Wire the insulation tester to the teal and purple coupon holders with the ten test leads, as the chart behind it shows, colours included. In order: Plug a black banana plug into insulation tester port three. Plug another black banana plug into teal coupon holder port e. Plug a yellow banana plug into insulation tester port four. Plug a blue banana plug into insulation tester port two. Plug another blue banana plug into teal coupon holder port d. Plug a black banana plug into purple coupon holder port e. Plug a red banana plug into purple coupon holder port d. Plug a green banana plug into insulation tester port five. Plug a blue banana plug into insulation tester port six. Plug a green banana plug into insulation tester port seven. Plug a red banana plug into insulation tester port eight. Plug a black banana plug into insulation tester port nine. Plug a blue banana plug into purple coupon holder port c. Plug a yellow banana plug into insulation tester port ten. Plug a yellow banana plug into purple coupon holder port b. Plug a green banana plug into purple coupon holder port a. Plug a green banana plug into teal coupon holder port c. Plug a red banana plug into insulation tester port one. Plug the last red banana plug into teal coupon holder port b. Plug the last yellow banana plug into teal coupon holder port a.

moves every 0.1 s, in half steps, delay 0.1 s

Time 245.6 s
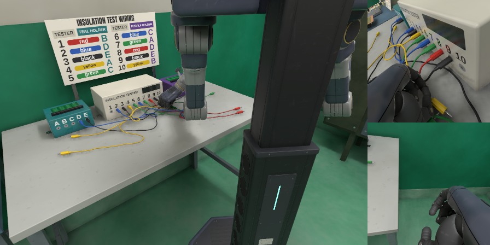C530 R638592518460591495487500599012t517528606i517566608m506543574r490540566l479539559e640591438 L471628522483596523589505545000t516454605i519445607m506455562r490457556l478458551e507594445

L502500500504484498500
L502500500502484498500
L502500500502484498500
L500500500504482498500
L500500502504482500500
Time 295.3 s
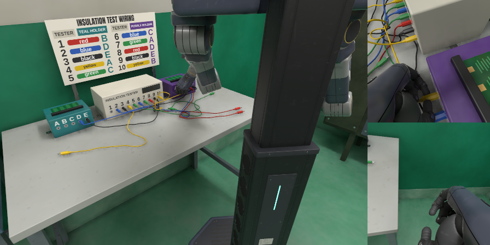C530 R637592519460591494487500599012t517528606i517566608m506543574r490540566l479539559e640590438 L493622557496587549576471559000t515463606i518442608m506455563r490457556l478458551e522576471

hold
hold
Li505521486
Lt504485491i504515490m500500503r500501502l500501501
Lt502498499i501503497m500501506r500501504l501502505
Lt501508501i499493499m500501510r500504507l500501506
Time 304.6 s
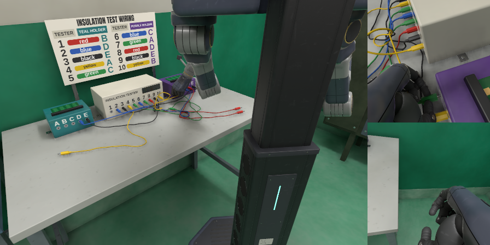C530 R638592518460591495487500599012t517528606i517566608m506543574r490540566l479539559e640590438 L488622552495588548573471561000t515465606i519444608m507455563r490456556l478458551e521579468

L488494516
L486494516
L486496516
L488494514
hold
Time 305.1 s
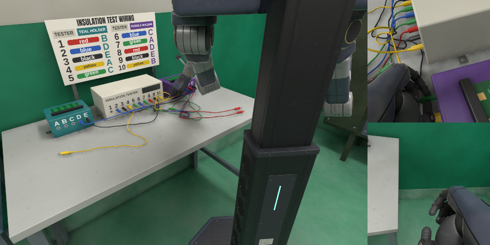C530 R638592518460591495487500599012t517528606i517566608m506543574r490540566l479539559e640590438 L487622554492588547569471566000t514464606i518443608m507455563r490456556l478458551e521576471

hold
L492496506502504502500
L498496498502506502500
L500498494502506500500
L502498492
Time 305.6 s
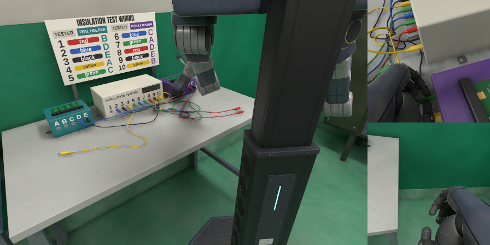C530 R638592518460591495487500599012t517528606i517566608m506543574r490540566l479539559e640590438 L487622554492588548571471565000t514464606i519444608m507455563r490456556l478458551e521577470

L502498492500504500500
Lt505479487i504521486
Lt505478486i505521485
Lt505477485i505522484
hold
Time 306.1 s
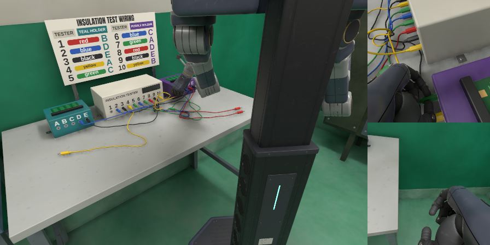C530 R637592518460591494487500599012t517528606i517566608m506543574r490540566l479539559e640591438 L487622553493588548572471563000t516464606i519444608m507455563r490456556l478458551e521579469

Lt504484490i503515489m500500502r500501501l500501501
Lt503497497i501502496m500501506r500502505l501502505
Lt502506501i499492499m500503509r500502506l500501506
Lt501508500i498490499m500501508l501501507
Lt500508501i498490501m500500506r500501503
Lt500504500i499495500r500500504l501501503
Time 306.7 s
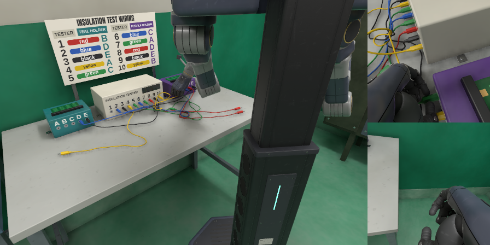C530 R638592518460591495487500599012t517528606i517566608m506543574r490540566l479539559e640591437 L487622553493588548572471563006t518469606i518438607m507458571r490459562l478460557e521579469

Lt500501500i500499500r500500504
L498498498i500501500
L498480490t500499500r500501503
L502462476498498502500
L517450450490496510500i500501500r500501500
